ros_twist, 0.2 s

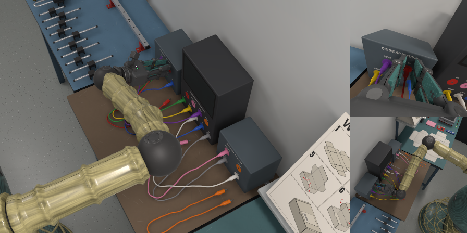R 830 172 120, 95 2 -31, 2 -100 0, 22. Camera 367 -743 1333, 27 48 -83, 87 -49 0

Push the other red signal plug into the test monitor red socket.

twist: {linear: {x: -0.012, y: -0.002, z: 0.024}, angular: {x: 0.00, y: 0.00, z: 0.00}}
gripper: {position: 0.022}
